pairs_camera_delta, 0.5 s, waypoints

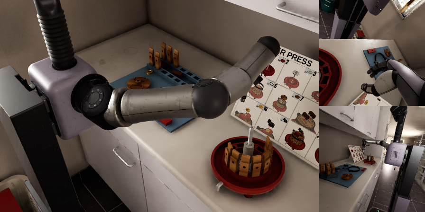R 246 -26 1102, 19 81 56, -84 -16 52, 27, tips 13 20 105, 20 59 105, 6 59 105, -8 33 56. Base. Camera 868, -7 -78 -63

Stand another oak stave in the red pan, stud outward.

position x=-70 y=-69 z=+107 rotation rx=+1.1 ry=+29.0 rz=+22.2 grip=+1 thumb thumb_x=+0 thumb_y=+0 thumb_z=+0 index index_x=+0 index_y=+0 index_z=+0 middle middle_x=+0 middle_y=+0 middle_z=+0 ring ring_x=+0 ring_y=+0 ring_z=+0 | base forward=+0 left=+0 turn_left=+0.0
